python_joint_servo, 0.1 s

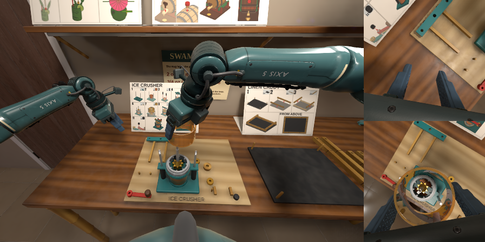R joints 110 24 -91 110 -85 76 44, 419 9 295, 25 23 -94, 69 -72 0, 89. L joints 78 52 -73 79 -86 81 -38, 561 287 184, 15 -30 -94, -89 -45 0, 44. Torso joints 409. Base. Camera 116 2 551, 80 2 -61, 2 -100 0
right.servo_j([1.911, 0.420, -1.590, 1.915, -1.479, 1.324, 0.760])
right.gripper.move(0.089)
left.servo_j([1.366, 0.909, -1.269, 1.386, -1.509, 1.409, -0.656])
left.gripper.move(0.044)
torso.move(0.409)
base.move(0.000, 0.000, 0.000)

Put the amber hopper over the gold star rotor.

right.servo_j([1.848, 0.392, -1.642, 1.969, -1.579, 1.258, 0.837])
right.gripper.move(0.079)
